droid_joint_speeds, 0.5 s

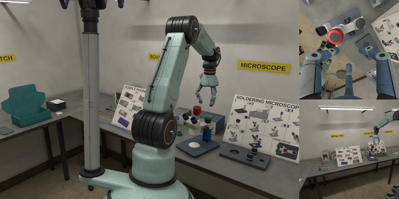R joints 14 21 87 2 64 73, 498 -126 293, -1 -1 -100, 4 -100 0, 55, tips 0 -35 146, 31 18 146, -31 17 147. Torso joints 271. Base. Camera -697 -218 686, 90 31 -31, 33 -95 -1

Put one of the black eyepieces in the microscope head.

[0.39, 0.20, 0.06, 0.09, -0.24, -0.29, 0.61, 0.000, 0.000, 0.000, 0.000, 0.000, 0.000, 0.000, 0.000, 0.000, 0.000, 0.000, 0.000, 0.000]
